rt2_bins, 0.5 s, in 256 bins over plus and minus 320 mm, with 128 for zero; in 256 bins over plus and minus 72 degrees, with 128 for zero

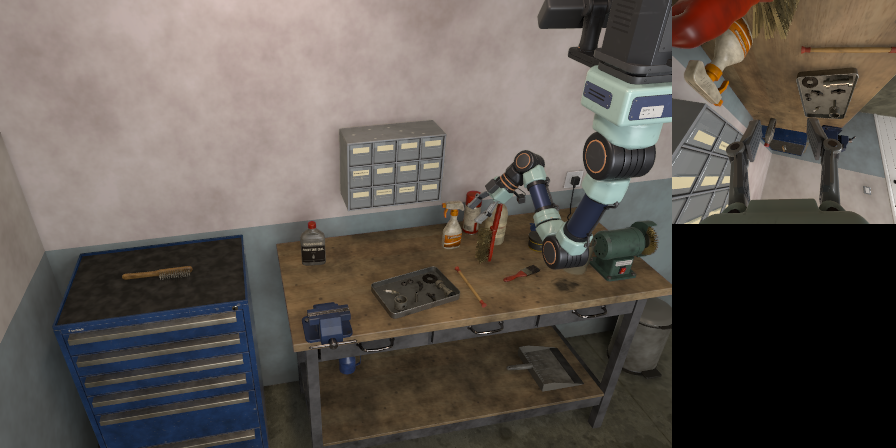R 422 125 237, 21 56 -80, -97 3 -23, 58. Base. Camera -1005 825 1146, 84 -13 -53, -17 -98 -2

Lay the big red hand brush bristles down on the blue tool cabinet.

0 128 128 128 128 128 128 101 139 90 128
